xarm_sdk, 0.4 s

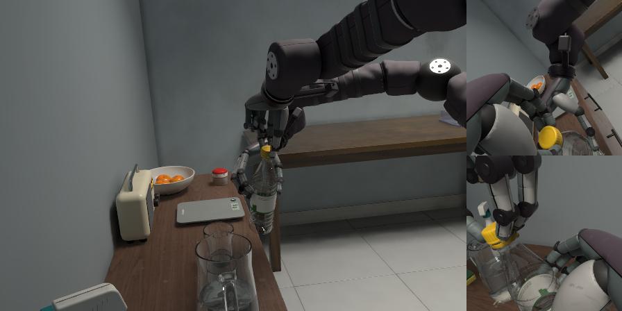R 626 0 1022, -49 53 -69, 64 76 12, 49, tips 17 9 140, 20 73 141, 3 74 141, -13 72 136, -28 68 120. L 598 9 1126, 23 -11 -97, -75 61 -25, 23, tips 15 -23 139, 24 -59 140, 6 -62 140, -9 -33 64, -22 -33 57. Camera 115 723 1358, 61 -74 -27, -78 -62 -6
right.set_servo_cartesian([625.6, 0.2, 1021.9, 170.3, -45.5, 146.4])
right.set_gripper_position(364)
right.move_thumb(17.0, 9.4, 139.9)
right.move_index(20.4, 72.8, 141.0)
right.move_middle(3.5, 73.9, 140.5)
right.move_ring(-12.8, 71.5, 136.1)
right.move_little(-27.6, 68.2, 120.4)
left.set_servo_cartesian([598.1, 9.4, 1125.7, -165.7, 3.1, -128.6])
left.set_gripper_position(169)
left.move_thumb(15.5, -23.0, 139.2)
left.move_index(23.9, -59.4, 139.8)
left.move_middle(5.6, -62.1, 140.3)
left.move_ring(-9.0, -33.4, 63.8)
left.move_little(-22.4, -33.2, 57.4)

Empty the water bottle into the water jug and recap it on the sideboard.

right.set_servo_cartesian([625.7, 0.3, 1021.7, 170.3, -45.4, 146.5])
right.set_gripper_position(255)
right.move_thumb(16.0, 41.4, 132.9)
right.move_index(19.7, 52.9, 135.7)
right.move_middle(4.0, 63.2, 137.5)
right.move_ring(-11.9, 67.7, 134.7)
right.move_little(-27.7, 69.0, 120.4)
left.set_servo_cartesian([597.9, 9.7, 1124.9, -166.2, 4.4, -133.7])
left.set_gripper_position(58)
left.move_thumb(16.5, -46.1, 133.3)
left.move_index(21.8, -49.3, 136.8)
left.move_middle(5.7, -49.2, 135.2)
left.move_ring(-9.0, -34.9, 59.3)
left.move_little(-22.4, -34.6, 52.6)
